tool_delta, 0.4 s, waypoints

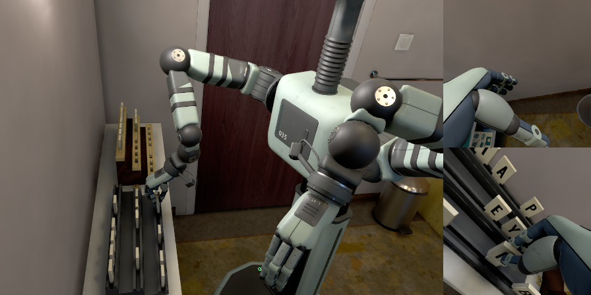R -134 770 833, 0 100 1, -98 0 -19, 5, tips 13 29 105, 20 45 106, 5 47 106, -8 34 56. L 142 429 355, 0 100 0, 67 0 74, 81, tips 13 10 103, 18 -89 104, 3 -89 105, -11 -90 102. Base. Camera 862, 5 55 83, 100 -10 0

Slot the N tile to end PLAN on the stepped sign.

R425513455500500500495t502515495i499496497m499494497r500500497 L500501500 B500500500
